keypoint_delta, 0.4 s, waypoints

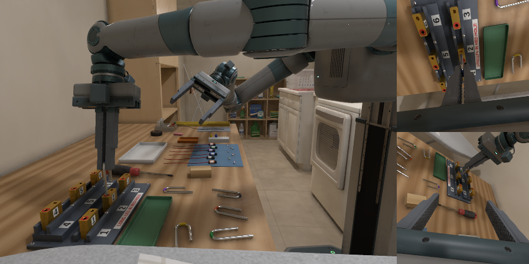R -34 100 779, -53 41 -74, -79 -55 26, 100. L -195 176 501, -2 96 -26, 100 0 -9, 6. Camera 285, 0 22 98, 100 2 0

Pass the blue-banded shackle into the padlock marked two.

R500500500 L500510500494500501505500500
